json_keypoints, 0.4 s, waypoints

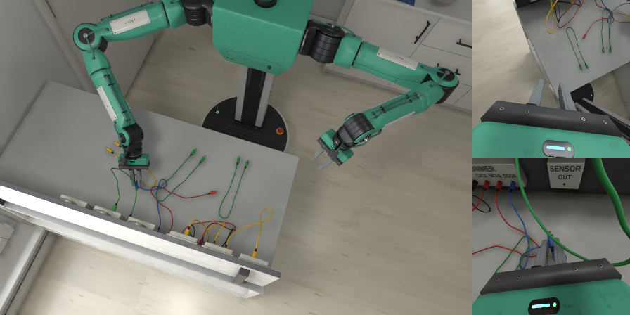R 682 -296 82, 60 20 -77, 31 -95 -1, 12. L 474 341 323, 27 -28 -92, -57 -82 9, 31. Base. Camera 1031 149 1468, -39 -7 -92, -30 95 6
{"right": {"points": [609.1, -320.4, 175.0, 676.7, -281.1, 82.5, 686.4, -311.4, 82.2]}, "left": {"points": [441.3, 375.1, 433.4, 459.7, 320.2, 325.3, 488.4, 361.8, 320.9]}, "base": [0.0, 0.0, 0.000]}

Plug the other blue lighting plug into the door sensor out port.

{"right": {"points": [692.1, -298.6, 160.0, 767.9, -284.1, 67.6, 769.0, -304.1, 67.5]}, "left": {"points": [442.4, 376.1, 432.8, 460.8, 321.1, 324.7, 489.4, 362.7, 320.3]}, "base": [0.2, 0.0, 0.000]}
